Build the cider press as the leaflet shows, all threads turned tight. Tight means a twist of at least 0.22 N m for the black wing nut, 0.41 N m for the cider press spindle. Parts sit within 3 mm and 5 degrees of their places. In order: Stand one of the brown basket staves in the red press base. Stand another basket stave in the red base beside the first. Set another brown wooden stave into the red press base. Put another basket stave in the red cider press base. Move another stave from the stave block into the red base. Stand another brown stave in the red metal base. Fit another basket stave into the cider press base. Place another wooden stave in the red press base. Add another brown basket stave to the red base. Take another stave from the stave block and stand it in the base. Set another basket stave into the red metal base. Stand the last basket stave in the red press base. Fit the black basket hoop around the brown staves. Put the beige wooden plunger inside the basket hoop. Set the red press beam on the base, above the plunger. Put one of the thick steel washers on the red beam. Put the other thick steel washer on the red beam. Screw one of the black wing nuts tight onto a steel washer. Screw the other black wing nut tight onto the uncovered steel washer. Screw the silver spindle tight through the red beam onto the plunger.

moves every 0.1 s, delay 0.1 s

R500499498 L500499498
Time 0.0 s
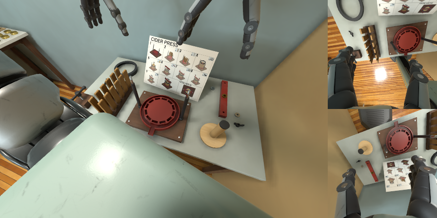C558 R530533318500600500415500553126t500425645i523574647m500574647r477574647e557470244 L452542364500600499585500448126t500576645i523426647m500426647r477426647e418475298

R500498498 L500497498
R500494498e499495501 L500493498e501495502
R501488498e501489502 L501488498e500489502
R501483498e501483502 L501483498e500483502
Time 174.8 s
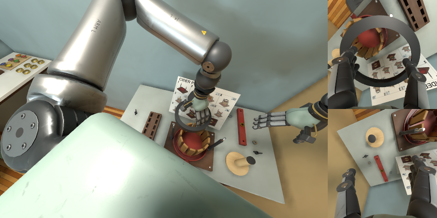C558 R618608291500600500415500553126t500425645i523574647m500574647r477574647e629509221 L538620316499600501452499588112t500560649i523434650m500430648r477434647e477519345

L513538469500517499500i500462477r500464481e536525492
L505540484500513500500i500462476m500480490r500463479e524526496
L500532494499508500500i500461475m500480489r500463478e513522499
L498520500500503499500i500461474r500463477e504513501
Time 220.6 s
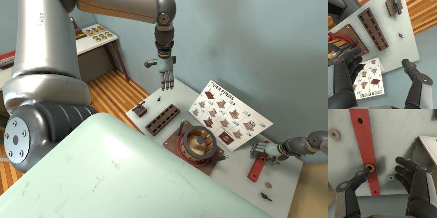C558 R649679279500600500430500571060t500460645i523539647m500538646r477538647e638558221 L503606364500600500478500598095t500557645i523444647m500444647r477444647e433515345

hold
R508493496
R516489493
R523498490
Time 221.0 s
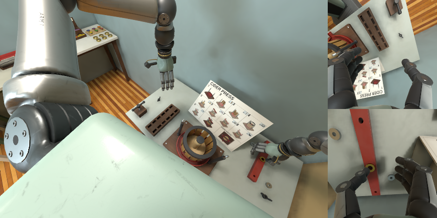C558 R651678278500600500430500571060t500460645i523539647m500538646r477538647e638557221 L503606364500600500478500598095t500557645i523444647m500444647r477444647e433515345

R524511490500499500500
R516516493
R505515498
R500510499
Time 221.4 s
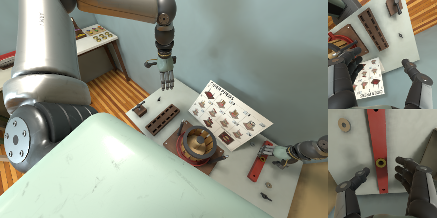C558 R660681275499600500429499570060t500460645i523539647m500538646r477538647e638559221 L503606364500600500478500598095t500557645i523444647m500444647r477444647e433515345

R499504499
hold
hold
hold
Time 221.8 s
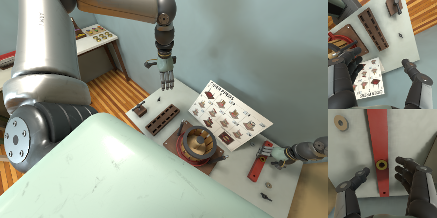C558 R660684274500600500429499570060t500460645i523539647m500538646r477538647e638561222 L503606364500600500478500598095t500557645i523444647m500444647r477444647e433515345

hold
R500510500
R500521499499501500500
R499524499
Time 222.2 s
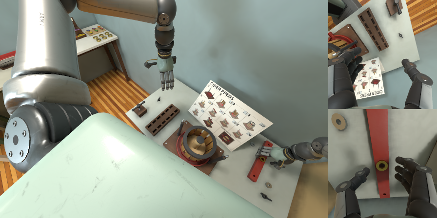C558 R660687275500600500429500570060t500460645i523539647m500538646r477538647e637562223 L503606364500600500478500598095t500557645i523444647m500444647r477444647e433515345

R499521500
R500512499
hold
R499499499
